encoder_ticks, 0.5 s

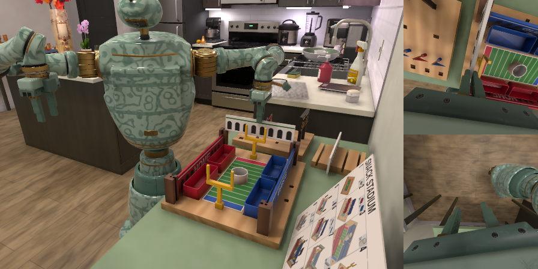R joints 109 59 -79 115 -126 132 115, 432 -272 272, 0 0 -100, -96 26 0, 46. L joints 88 107 -74 135 132 -111 -56, 285 438 181, -1 1 -100, 86 -51 -1, 5. Torso joints 283. Base. Camera 1262 154 566, -91 6 -41, 6 100 0
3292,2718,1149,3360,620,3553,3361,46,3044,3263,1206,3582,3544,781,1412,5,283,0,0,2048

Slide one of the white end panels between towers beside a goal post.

3292,2718,1149,3360,620,3553,3361,46,3040,3262,1186,3584,3516,805,1401,0,283,0,0,2048
